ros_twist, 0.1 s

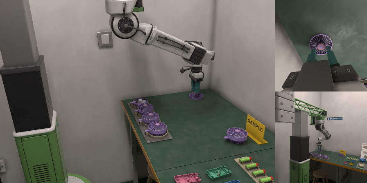R 816 298 49, -1 -1 -100, -1 -100 1, 37. Base. Camera 129 -1095 672, 20 90 -38, 97 -24 -4

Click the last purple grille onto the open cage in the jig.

twist: {linear: {x: 0.008, y: -0.006, z: -0.002}, angular: {x: 0.00, y: 0.00, z: 0.00}}
gripper: {position: 0.037}
cmd_vel: {linear: {x: 0.000, y: 0.000}, angular: {z: 0.00}}
